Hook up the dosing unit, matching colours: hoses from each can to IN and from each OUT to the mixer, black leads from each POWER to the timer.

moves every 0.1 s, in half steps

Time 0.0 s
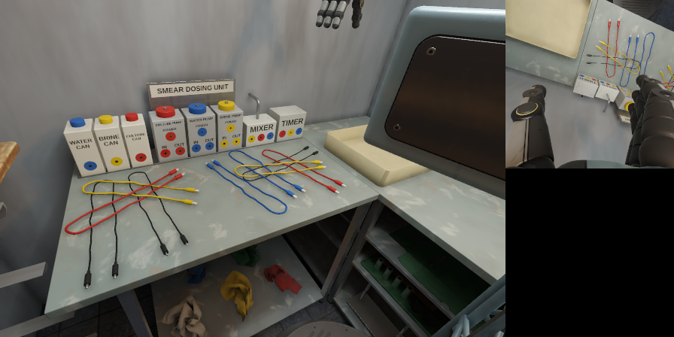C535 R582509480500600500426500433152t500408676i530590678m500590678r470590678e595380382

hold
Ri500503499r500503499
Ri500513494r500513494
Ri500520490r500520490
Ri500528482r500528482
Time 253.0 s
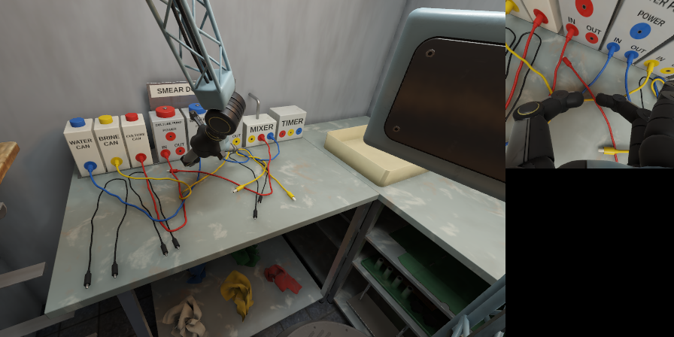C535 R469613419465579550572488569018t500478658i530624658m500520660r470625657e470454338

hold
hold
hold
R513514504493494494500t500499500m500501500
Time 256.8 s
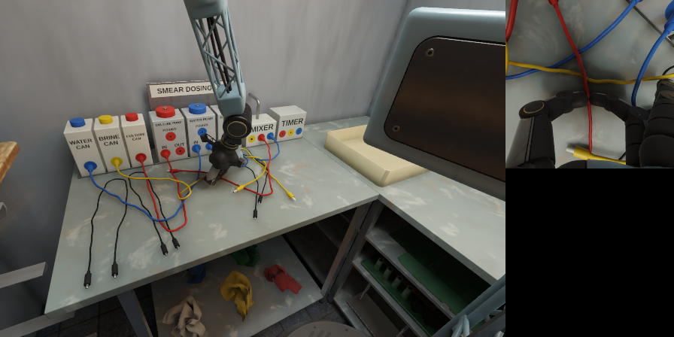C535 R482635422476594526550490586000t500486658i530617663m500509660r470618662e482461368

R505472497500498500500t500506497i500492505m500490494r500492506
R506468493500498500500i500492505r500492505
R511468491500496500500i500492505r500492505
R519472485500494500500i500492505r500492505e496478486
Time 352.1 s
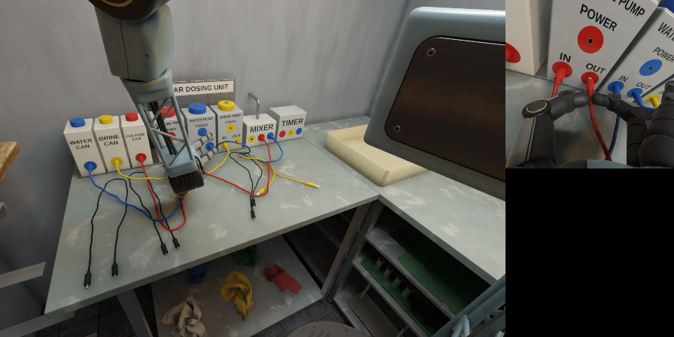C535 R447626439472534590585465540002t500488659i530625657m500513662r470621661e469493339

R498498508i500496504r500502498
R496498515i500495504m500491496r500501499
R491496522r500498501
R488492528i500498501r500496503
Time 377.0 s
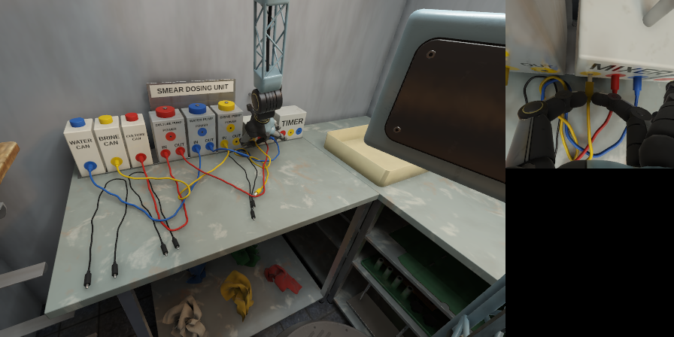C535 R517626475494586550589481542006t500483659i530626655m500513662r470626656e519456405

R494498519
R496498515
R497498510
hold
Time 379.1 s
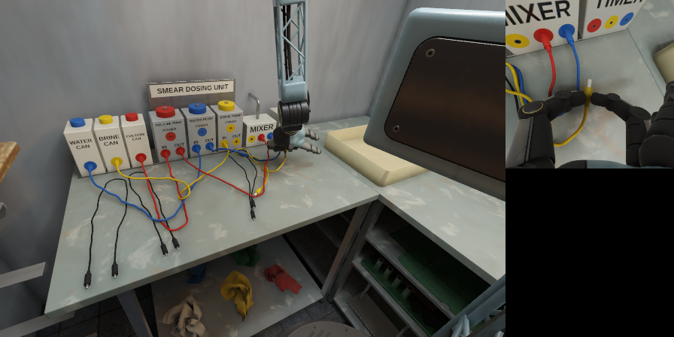C535 R549622459514578561599485495005t500482661i530626655m500511661r470626656e522453407

R547510476504558499500e450520471
R543514473502558499500e452524471
R535516473502556501500e449526468
R533516474502552501500e442534462
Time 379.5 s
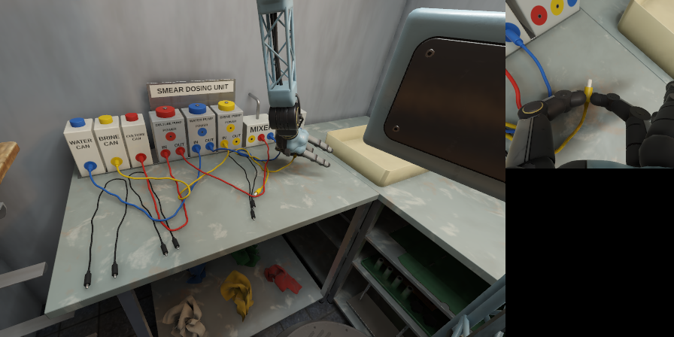C535 R559625453537577552589487455005t500482661i530626655m500511661r470626656e514457402

R526518474500548500500e446534463
R519518477499544502500e486520492
R516518480499542502500e537506530
R518524480497542503500e556508544
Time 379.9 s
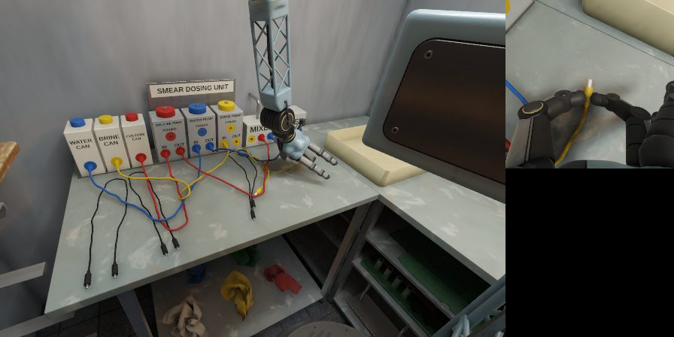C535 R564629448551578537569488429005t500482661i530626655m500511661r470626656e512461401

R518526482497538503500
R508526486497526503500
R504522493499516502500
R503518497
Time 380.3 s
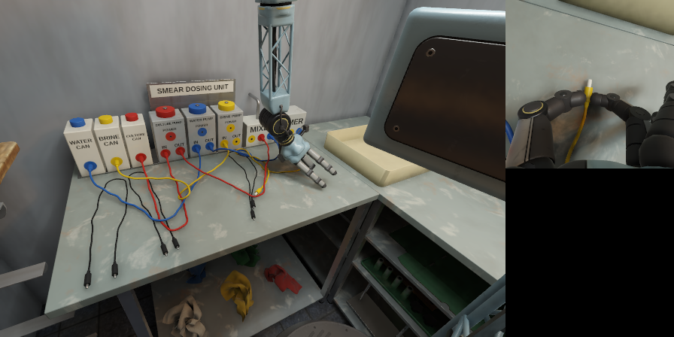C535 R566634445555579527555489418005t500482661i530626655m500511660r470626656e520465407

R501514498
R499514498
hold
R499514498
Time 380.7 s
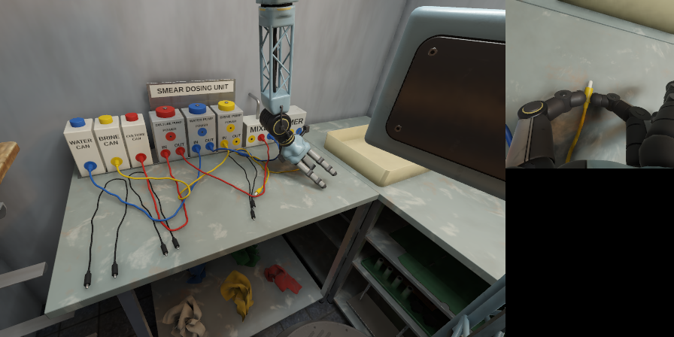C535 R567634445555579527555489417005t500482661i530626655m500511660r470626656e520465407

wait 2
R500510500t500514491m500479487
R499508502t500501500m500499500
Rt500499500
R500508500498502499500m500501500
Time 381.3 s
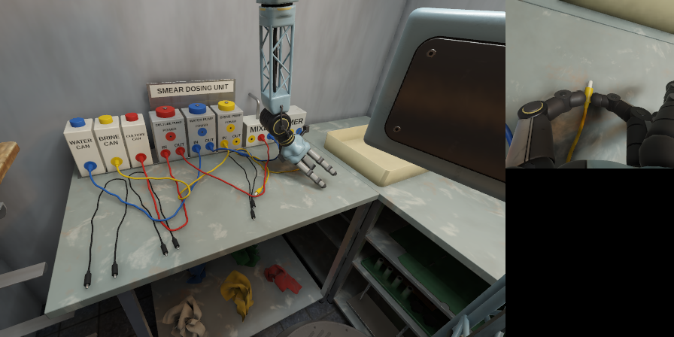C535 R566634445555579527555489418007t500482661i530626655m500512660r470626656e521465407

R498506499498510499500t500498500
R494504500500518500500t500498500m500500499
R489504501500524500500t500494500m500504500
R487504502500528500500t500493499i500499501m500508500r500499500
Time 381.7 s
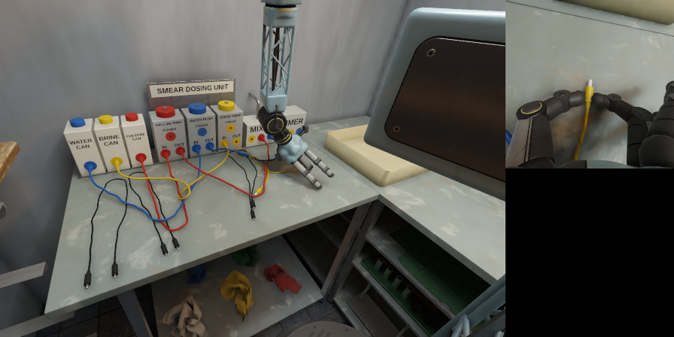C535 R565635445558579519545489411010t500480660i530626655m500513660r470626656e526466411

R489506503500524500500t500494498m500509500r500499501
R493506502500516500500m500505500
R496506501500508500500t500497499m500501500
hold
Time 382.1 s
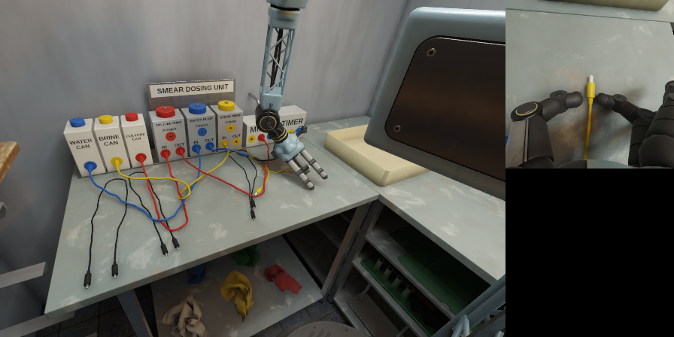C535 R564635445560579511532489406021t500476657i530625656m500521660r470625656e532467414

Rt500498501
Rt500499502
R498504499
hold
R500504500498500499500t500500502m500498500
Rt500504502m500495500
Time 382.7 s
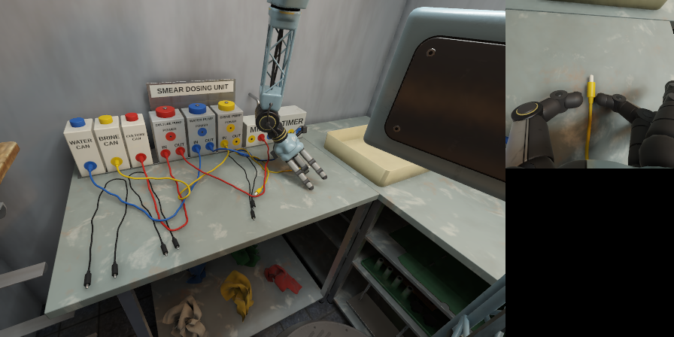C535 R564635445560579511532489406019t500477656i530625656m500519660r470625657e532467414

hold
Rt500504501m500495500
Rt500503501m500495500
Rt500503501m500495500
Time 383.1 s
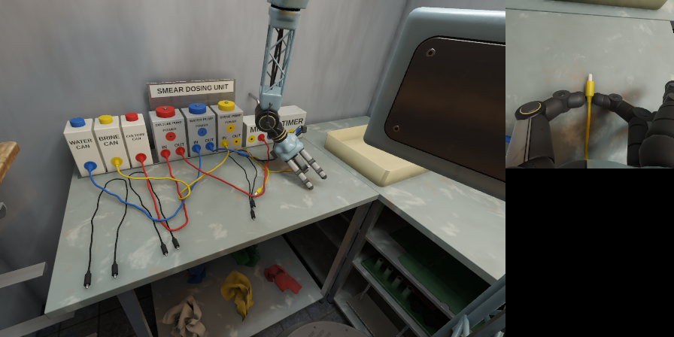C535 R564635445560580511532489406009t500481657i530625656m500513660r470625657e532467414

Rt500503501m500495500
Rt500500501m500498500
Rt500500499i500498502m500497498r500498502
Rt500501499i500494506m500496497r500494505
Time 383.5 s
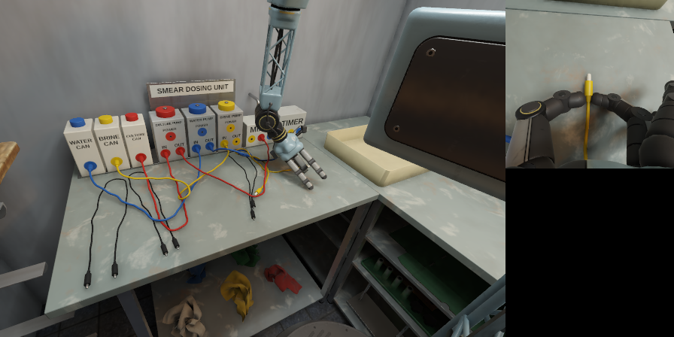C535 R564635445560580511532489406008t500481657i530624657m500512661r470624657e532467414

Rt500502499i500493506m500495497r500493506
Ri500493506r500493506
Ri500492506r500492506
Ri500492506
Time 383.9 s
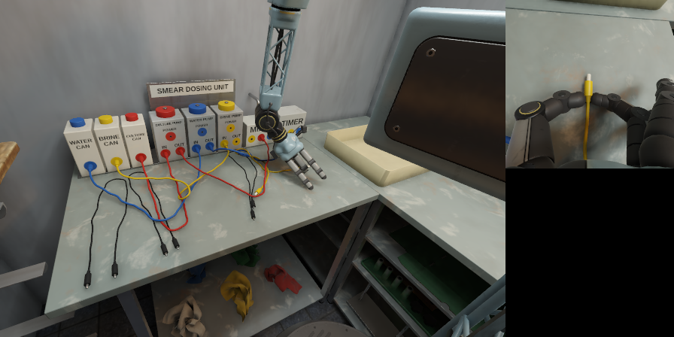C535 R564635445560580510532488406007t500481657i530615665m500512660r470620662e532467414

hold
Rt500502500m500497498r500496503
Rt500501500i500502499m500499500r500499501
Rt500499500i500504497m500501500r500500501
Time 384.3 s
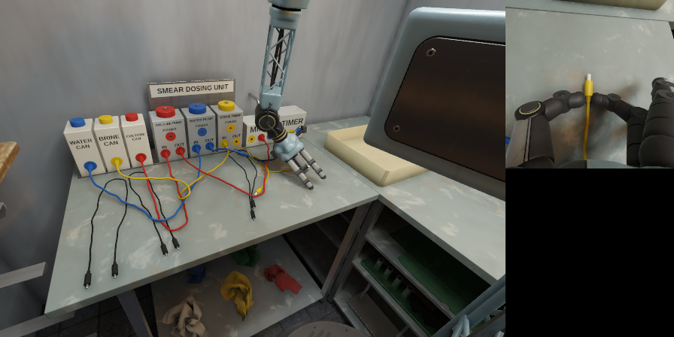C535 R564635445560580510532488406008t500481657i530613667m500512660r470619662e533467415

Rr500501500
Rt500498500i500502498m500501500
Rt500497501i500501499m500502500r500501499
R500504500t500495501i500501499m500504500r500499500
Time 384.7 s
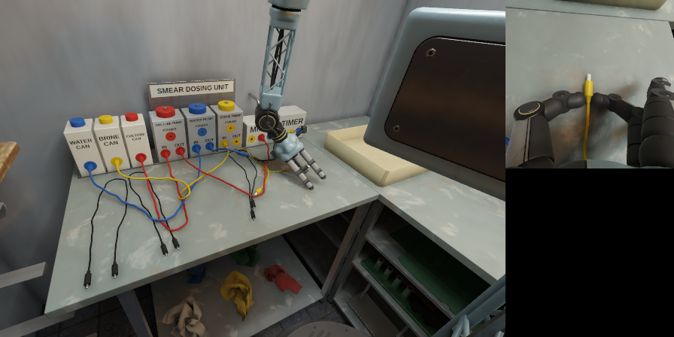C535 R564635445560579510532488406010t500481656i530610669m500514660r470620661e533467415

Rt500494501r500499501
Rt500493502i500501499
Rr500498502
Rt500494502
R499502502t500494503i500505496r500499501
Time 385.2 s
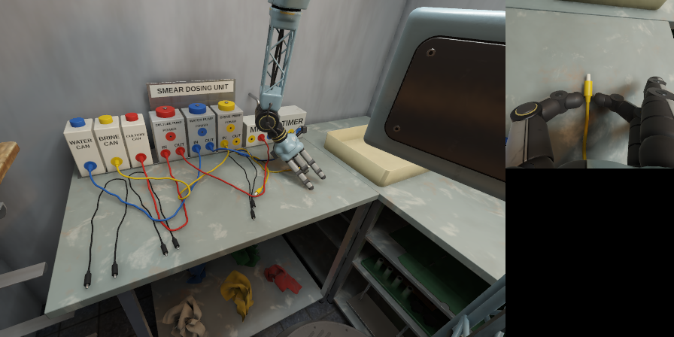C535 R564635445560579510532488406016t500477655i530606672m500516660r470620661e533467414

R499500502
R501500502
R504500501i500507495r500499501
R506504502
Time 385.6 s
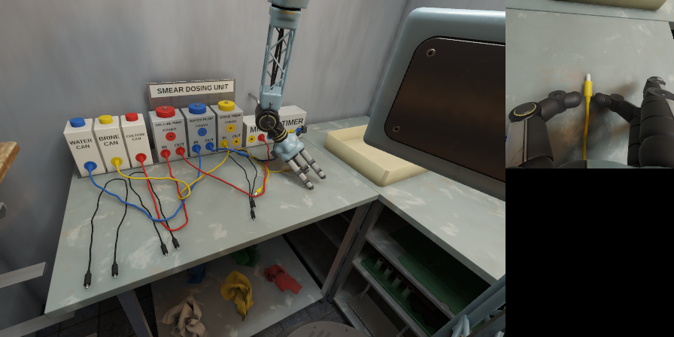C535 R564635445560580510532488406019t500474657i530606672m500517660r470620661e533467414

R504506501t500498502
Ri500506496
Rt500499503i500506496
Rr500499500
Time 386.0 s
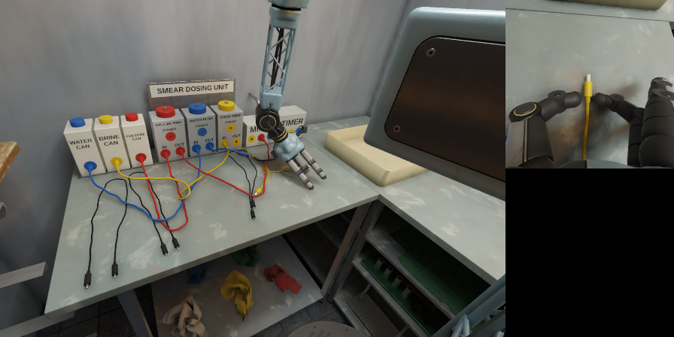C535 R564635445560580511532489406019t500474657i530612668m500517660r470620661e532467414

Rt500499502i500505496
Rt500501502i500512490m500498500r500505495
Rt500506501m500495500r500506495
Rm500495500
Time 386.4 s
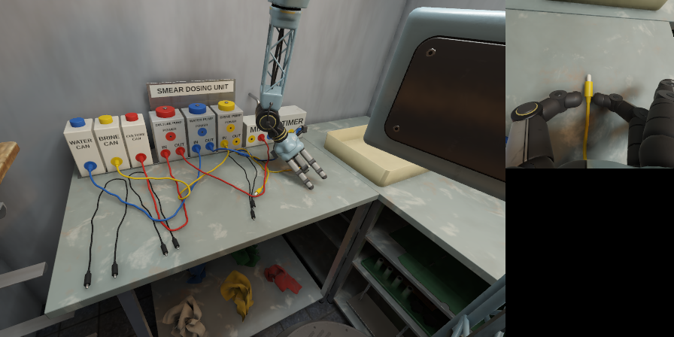C535 R564635445560580511532489406013t500477657i530621661m500514661r470621660e533467414

Rt500505501m500494500
R502506499t500504501i500503497m500494500
Rt500504501m500499500
Rt500500499m500498498
Rt500501499i500499501m500495497r500496503
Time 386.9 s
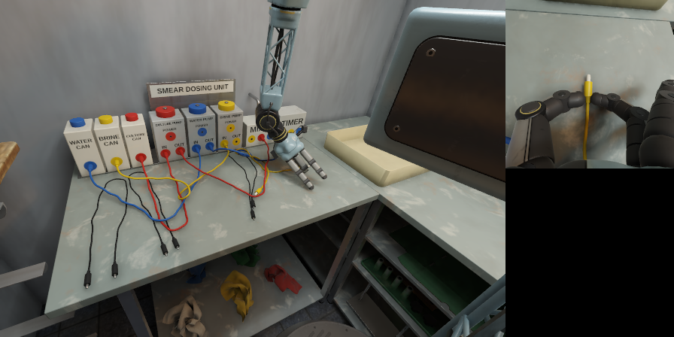C535 R564635445560580511532489406007t500481658i530622660m500511661r470625657e532467414

Ri500496503m500495497r500494506
Rt500502500i500495504m500494498r500493506
Ri500495504m500495498r500492506
Ri500494504
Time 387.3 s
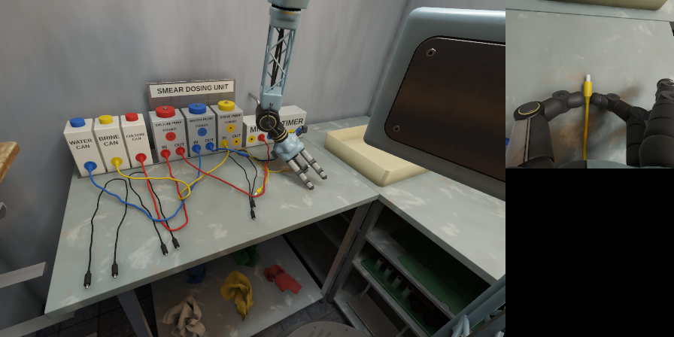C535 R564635445560580511532489406007t500480657i530617664m500510660r470620661e533467414

Ri500495504r500492506
R502502499t500504499m500493497r500492506
R502488499t500509496i500497502m500486492
R502470501t500514493i500500499m500479486r500492506
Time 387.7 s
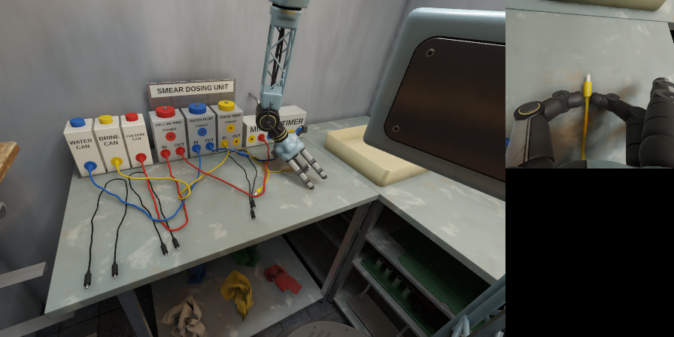C535 R564634445560580510532488406007t500480658i530612668m500510661r470615665e533466414

R501454502502498499500t500516491i500499500m500476483r500492505
R499448502502494499500t500513493i500494504m500479487r500492505
R500458506501486498500t500510495i500492505m500485491r500492505
R499472512501476496500t500508496i500492505m500487493r500492505
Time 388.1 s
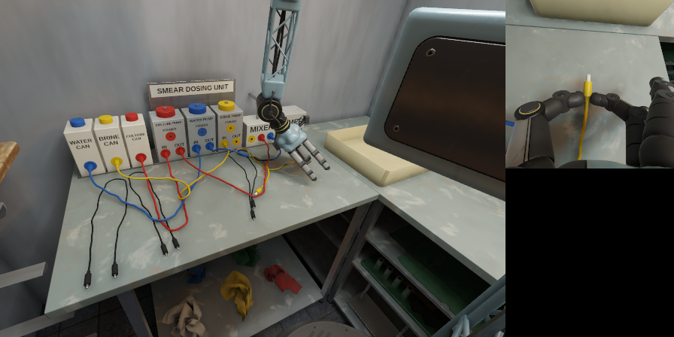C535 R564624446560579514537489408007t500480658i530607671m500510661r470605671e531456412

R497490516502462492500i500494504r500493504
R496500520503452490500t500509495i500494503m500486491e416514452
R494504519502450492500i500496502e418518451
R492504521504454495500t500511494i500499500m500484490e428524454
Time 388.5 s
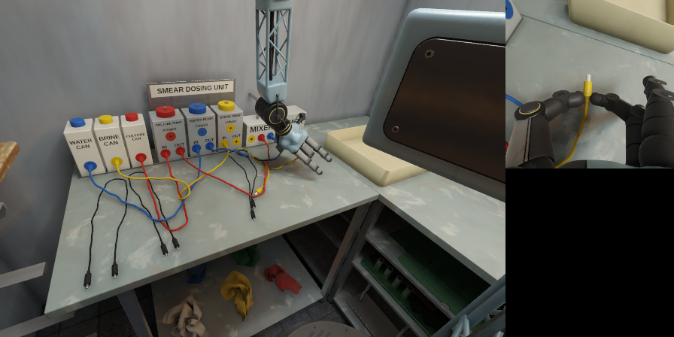C535 R563623450556576534564487424007t500480658i530599675m500510661r470599675e517457404

R492504521503456497500t500513493i500499500m500480487r500499500e432524453
R489502518503458497500t500514492i500498501m500478485e447522461
R485498516501460496500t500516490i500497501m500476483r500498500e486506490
R480498517501458498500i500497501m500475482r500497501e541490531
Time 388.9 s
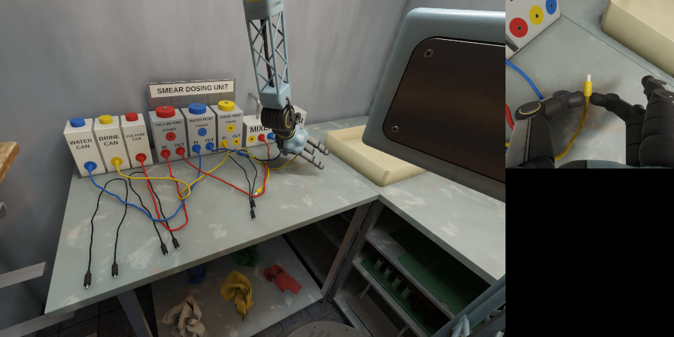C535 R561623455545574551584486447007t500480658i530598675m500510661r470597675e508461397

R472496523502452499500e567482549
R464492525502446499500i500498501e552484536
R453492524500444500500
R448492520500442500500
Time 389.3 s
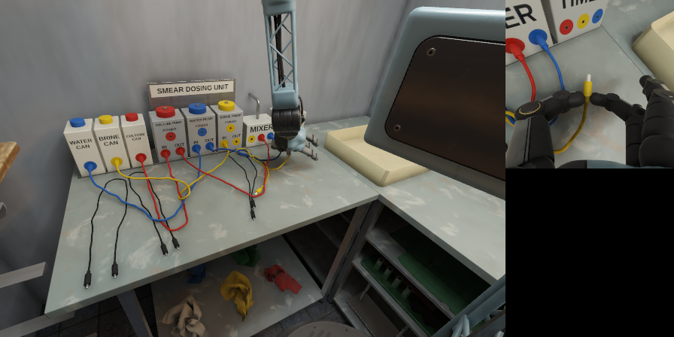C535 R554622459527573563596484477007t500480658i530595676m500510661r470595676e518458405

R448494520500442500500
R446498515498442499500
R440500514496446499500
R432502513494452498500e518494509
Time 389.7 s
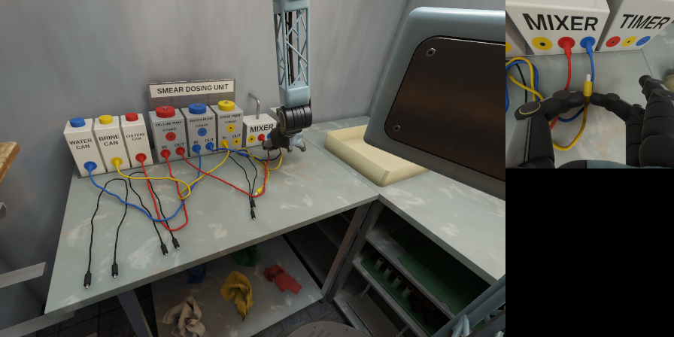C535 R540622464497574567595482524007t500480658i530594677m500510661r470595676e524456408

R426506518492464498500e497494497
R423512519491476495500e488500492
R431514522493488496500e479504487
R449514518495496496500e477508487
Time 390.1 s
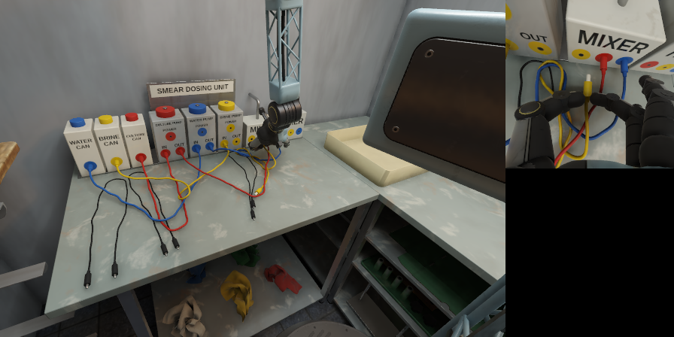C535 R524624468487578561588481543007t500480658i530594677m500510661r470595676e521456406

R470510510496500499500e486504492
R486504504498500499500m500476484r500499500
R496502501t500513493i500498501m500480487r500497501
Rt500509495i500496501m500485491r500496502
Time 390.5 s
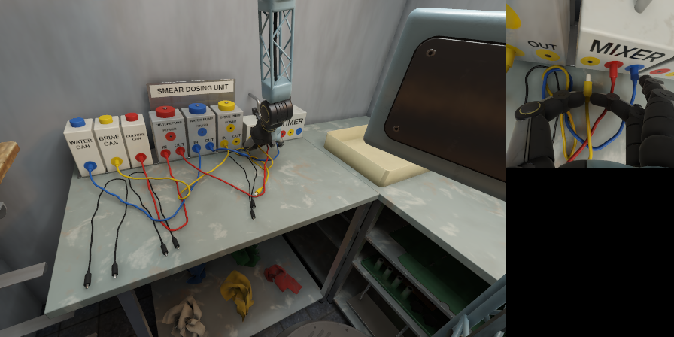C535 R520626469488579560588481543007t500480658i530594677m500510661r470594676e518457405

Rt500509496i500498501m500486492r500498501
Ri500500499
Ri500502499r500501500
R499500502t500511494i500503499m500482489r500502499
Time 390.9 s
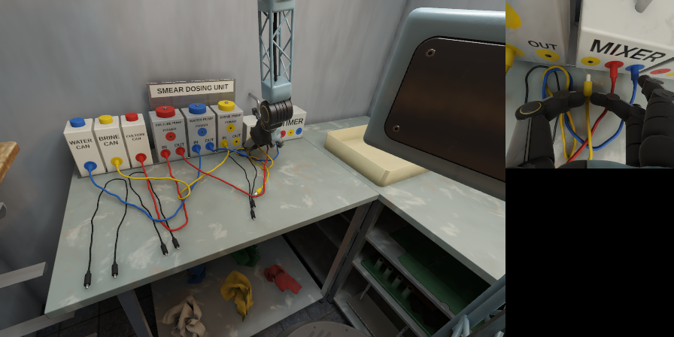C535 R520626469488579560588481543006t500481659i530593677m500510662r470594676e518457405

R496500505t500513492m500479486
R495498509m500478486
R495498509t500514492m500477485r500499500
R496500507t500517490m500473481
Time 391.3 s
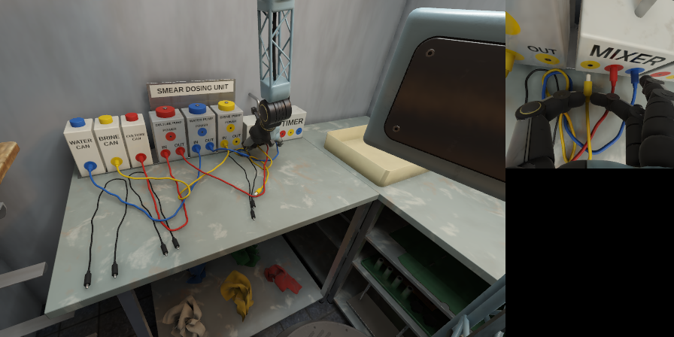C535 R519625471488579560588481543006t500481659i530595676m500510662r470596675e518457405

Rt500520488m500470477
Rt500522486m500466473r500499501
Rt500524483m500463469
Rt500526481m500460465
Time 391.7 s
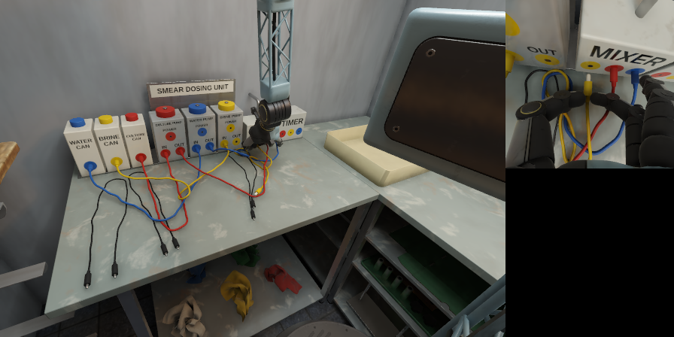C535 R519626471488579560588481543006t500481659i530595676m500510662r470596675e518458405

Ri500513493r500512494
Ri500523486r500522486
Rt500527481i500522486r500522486
Ri500520485r500520485
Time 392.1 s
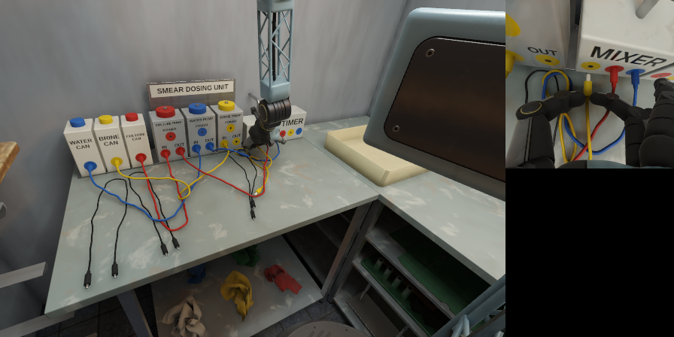C535 R519626471488579560588481543006t500481659i530614666m500510663r470614665e518458405

Ri500513490
hold
hold
hold
hold
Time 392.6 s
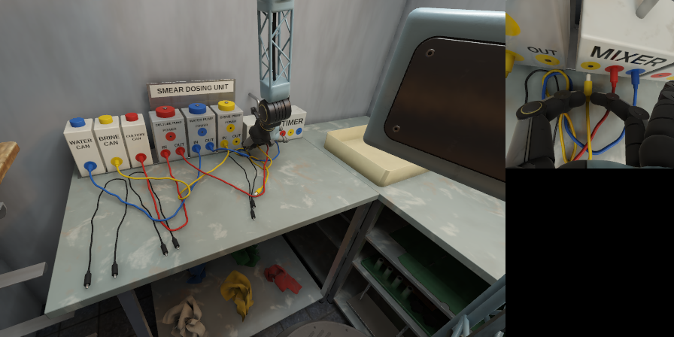C535 R519626471488579560588481543006t500481660i530625657m500510663r470626656e518458405

hold
R500498508502500501500
R498496514504500501500
R496498515
R494500513
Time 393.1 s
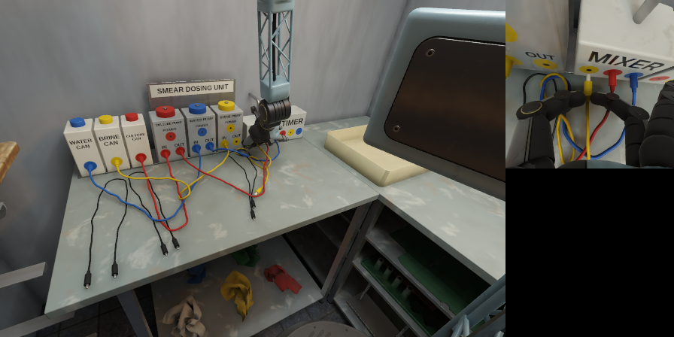C535 R519625473487578561588481543006t500481660i530625657m500510663r470626656e519458405

R494500513
R495498511
hold
R499498504
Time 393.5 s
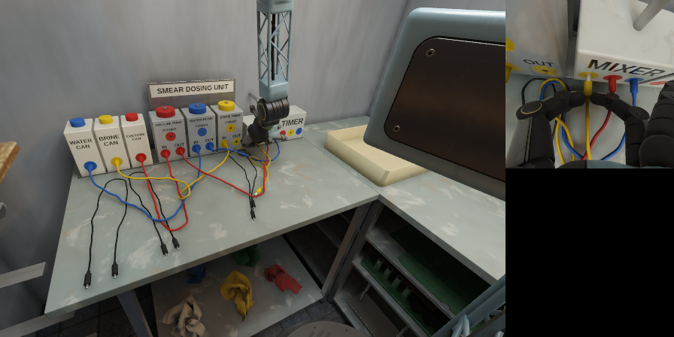C535 R518625475487578561588481543006t500481660i530625657m500510663r470626656e519458405

hold
hold
hold
hold
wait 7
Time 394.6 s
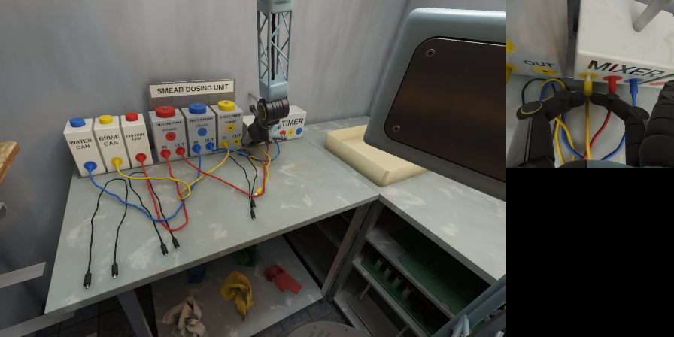C535 R518625475487578561588481543006t500481660i530625657m500510663r470626656e519458405

R498500506
R495500509
R495500509
R495500509
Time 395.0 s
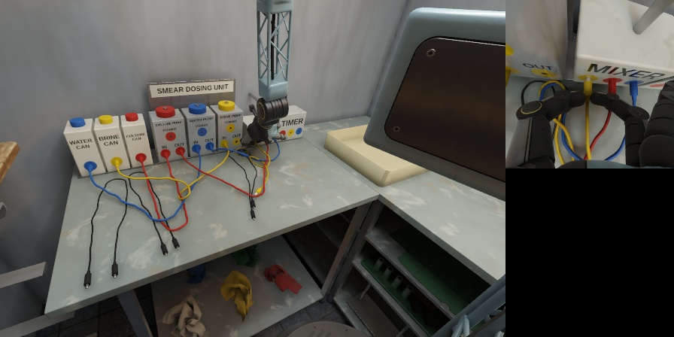C535 R517625476487578561588481543006t500481660i530625657m500510663r470626656e519459406

R498500508
R498500508
hold
hold
hold
